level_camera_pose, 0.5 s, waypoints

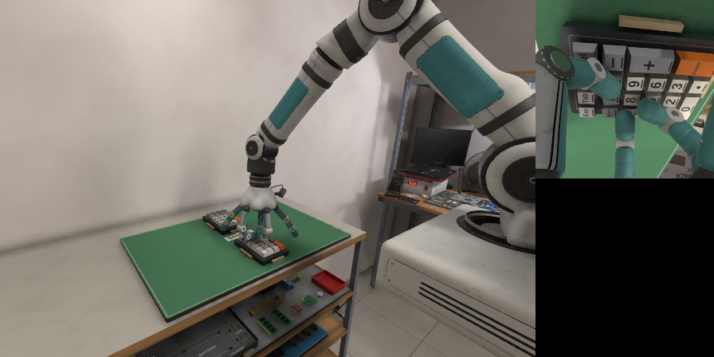R -14 372 697, -1 99 -11, -14 -11 -98, 22, tips 0 -19 133, 106 -35 135, 11 15 132, -11 15 133, -106 -34 134. Base. Camera 415, 1 27 96, 100 -4 0
R497593424499599489486489402022t500500500i500500500m500500500r500500500l500500500 B500500500

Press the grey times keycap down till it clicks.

R496596424498599488486488402022i506499496l495498496
